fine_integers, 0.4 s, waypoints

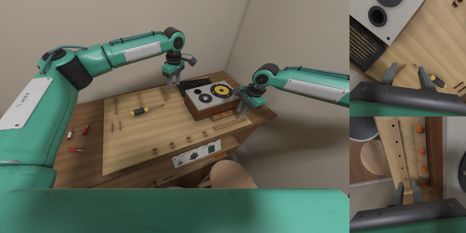R 537 -351 82, -1 0 -100, 94 35 0, 20. L 650 2 167, 0 0 -100, -78 63 0, 52. Base. Head 0 50. Camera 132 -2 537, 63 0 -77, 0 -100 0
53728,-35068,8229,-17934,-25707,4,1974,64992,150,16739,13569,-28290,-28,5201,0,0,0,-24,8808

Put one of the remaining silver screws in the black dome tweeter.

52817,-36037,5682,-18027,-25634,-11,1974,64957,155,16753,13568,-28294,-27,5201,6,6,-1,-16,8805
